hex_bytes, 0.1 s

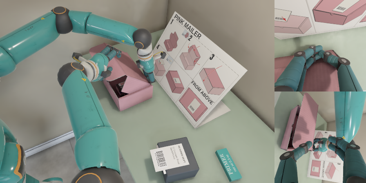R -94 505 552, 31 52 80, 40 -83 38, 43, tips 0 -30 145, 12 29 147, -12 29 146. L 51 692 641, 17 98 7, 28 2 -96, 0, tips 0 2 140, 12 -2 146, -12 -2 146. Base. Camera 763, -1 77 64, 100 1 0

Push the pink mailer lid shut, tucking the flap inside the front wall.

82078782380480B7F9A9B800800800800800800800800800800800800800800800FF6800800800800800800800800800800800800
